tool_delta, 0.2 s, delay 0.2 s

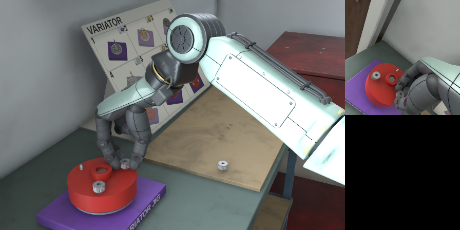R -85 386 623, 0 100 0, -91 0 41, 13, tips 19 39 149, 31 70 151, 8 72 150, -13 49 79. Camera 1278, 0 43 90, 100 0 0

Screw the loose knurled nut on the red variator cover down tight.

R501499500500500549487t502518494i498491496m499491495r500500495
